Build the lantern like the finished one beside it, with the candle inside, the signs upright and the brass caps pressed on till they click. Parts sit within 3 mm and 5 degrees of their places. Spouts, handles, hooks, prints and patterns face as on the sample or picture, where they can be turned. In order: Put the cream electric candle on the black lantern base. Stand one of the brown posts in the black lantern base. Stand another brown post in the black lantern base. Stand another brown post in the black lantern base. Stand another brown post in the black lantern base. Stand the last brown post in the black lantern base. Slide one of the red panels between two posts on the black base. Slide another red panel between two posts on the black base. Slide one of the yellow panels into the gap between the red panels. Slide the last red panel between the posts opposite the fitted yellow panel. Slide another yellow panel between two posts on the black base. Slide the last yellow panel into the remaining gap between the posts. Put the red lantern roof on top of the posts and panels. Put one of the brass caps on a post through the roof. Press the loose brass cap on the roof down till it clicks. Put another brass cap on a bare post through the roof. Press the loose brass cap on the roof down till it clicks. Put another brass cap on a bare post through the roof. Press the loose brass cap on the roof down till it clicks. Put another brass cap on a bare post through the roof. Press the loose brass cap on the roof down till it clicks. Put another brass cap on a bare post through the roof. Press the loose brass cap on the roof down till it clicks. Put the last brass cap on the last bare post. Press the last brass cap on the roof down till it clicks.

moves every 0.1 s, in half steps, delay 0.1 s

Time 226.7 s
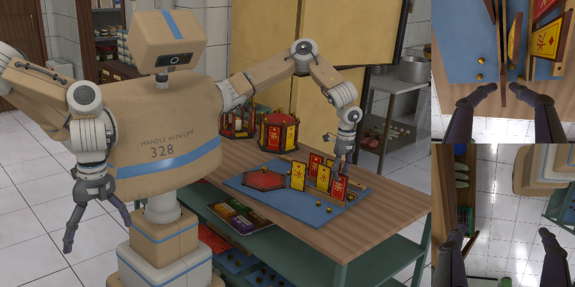C523 R441634445500600500574500567126t500426646i500574647e391546465 L617666580500600500572500569018t500518646i500483647e582566614

Lt500496500i500505500
Lt500496500i500505500
Lt500496500i500505500
Lt500496500i500505500
Lt500500501i500501499
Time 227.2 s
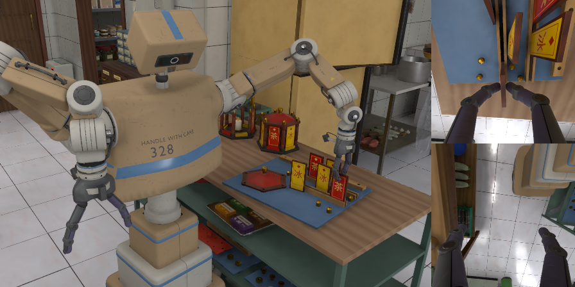C523 R441634445500600500574500567126t500426646i500574647e391546465 L617666580500600500572500569005t500512646i500490647e582566614

Lt500495498i500509496
Lt500489495i500517492
Lt500485492i500522488
Li500521489
L499488502t500485493i500521489
L499474502
